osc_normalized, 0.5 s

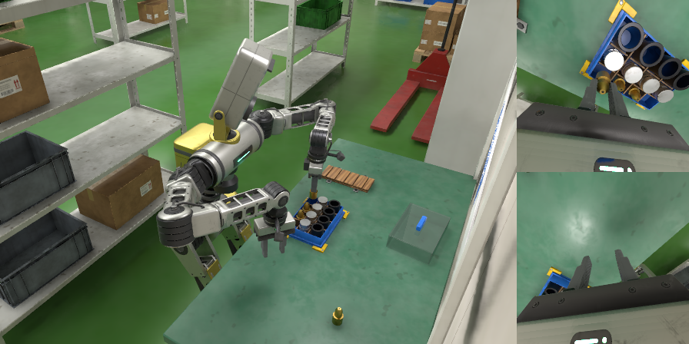R 341 -200 142, 0 0 -100, -65 -76 0, 44. L 295 204 106, 0 0 -100, 33 -94 0, 21. Base. Camera 758 -1018 1059, -41 71 -57, 86 51 1

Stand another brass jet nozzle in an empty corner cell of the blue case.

[0.000, 0.000, 0.000, 0.000, 0.000, 0.000, 0.20, -0.004, -0.003, -0.061, 0.000, 0.000, 0.000, 1.00, 0.000, 0.000, 0.000]
